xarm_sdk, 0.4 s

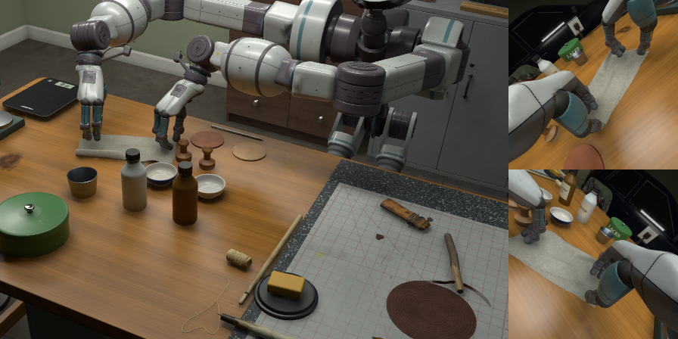R 678 -607 951, 4 2 -100, 90 43 4, 40, tips 21 33 153, 30 93 155, 6 93 155. L 604 -415 936, 3 -1 -100, -98 19 -3, 24, tips 21 -36 153, 30 -80 155, 6 -80 155. Camera 1947 360 1840, -78 -31 -54, -40 91 6
right.set_servo_cartesian([678.0, -607.0, 951.3, 177.6, -0.1, 115.4])
right.set_gripper_position(283)
right.move_thumb(21.2, 33.3, 153.2)
right.move_index(29.6, 93.1, 154.7)
right.move_middle(6.1, 93.4, 154.7)
left.set_servo_cartesian([604.1, -415.4, 935.7, -178.1, 0.0, -100.9])
left.set_gripper_position(174)
left.move_thumb(21.5, -35.7, 153.2)
left.move_index(29.7, -80.3, 154.6)
left.move_middle(6.2, -80.5, 154.7)

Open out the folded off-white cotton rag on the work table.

right.set_servo_cartesian([682.7, -608.0, 950.4, 177.3, -0.1, 115.8])
right.set_gripper_position(194)
right.move_thumb(22.3, 41.4, 151.3)
right.move_index(29.6, 83.1, 153.8)
right.move_middle(6.1, 85.4, 153.8)
left.set_servo_cartesian([604.0, -415.4, 933.7, -178.1, 0.0, -100.9])
left.set_gripper_position(170)
left.move_thumb(21.5, -35.4, 152.5)
left.move_middle(5.2, -80.4, 154.7)
